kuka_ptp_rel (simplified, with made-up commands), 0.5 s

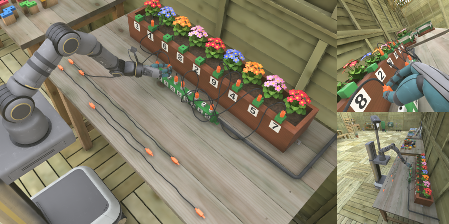R joints -2 53 1 97 51 -59 57, 653 -90 111, 97 -4 -25, -3 -100 2, 8, tips 13 28 104, 17 49 106, 3 50 105. Torso joints 565. Base. Camera 22 -801 1035, 40 45 -79, 75 -66 0

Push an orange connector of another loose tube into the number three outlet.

PTP_REL {A1 0.51, A2 5.71, A3 0.18, A4 -2.57, A5 -2.96, A6 -2.66, A7 6.97}
GRIP(0.0)
